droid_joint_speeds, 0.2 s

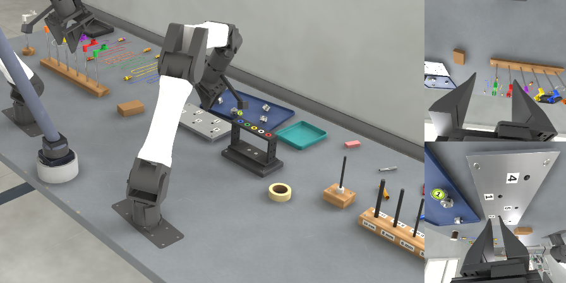R joints 28 41 64 63 63 -73, 466 -34 55, -6 49 -87, -97 -22 -6, 17. L joints -8 -30 110 81 87 -7, 215 317 189, 32 -1 -95, 1 100 -1, 75. Camera -579 -1245 885, 57 65 -51, 76 -65 3

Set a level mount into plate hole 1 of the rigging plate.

[-0.53, -0.19, 0.69, -1.15, 0.08, 1.59, 0.77, 0.00, 0.00, 0.00, 0.00, 0.00, 0.00, 0.00]
